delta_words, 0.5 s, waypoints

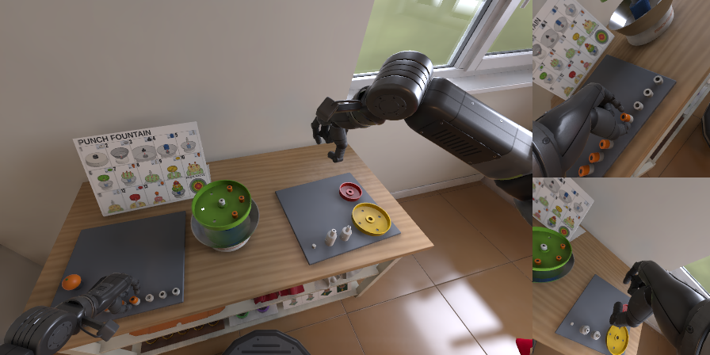R 139 327 402, 0 100 0, -34 0 94, 25, tips 16 19 106, 16 75 108, 6 44 75, -10 41 66, -21 39 59. L -373 665 171, 0 100 0, -14 0 -99, 12, tips 15 -28 125, 15 -67 126, 7 -43 74, -10 -40 66, -21 -39 59. Base. Head 0 46. Camera 1459, 0 72 69, 100 0 0

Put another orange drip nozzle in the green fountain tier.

R right 0 open 1t500500500i500500500m500500500r500500500l500500500 L down 3 away 1 close 12t501488498i501512498m500500500r500499499l500500499 B500500500
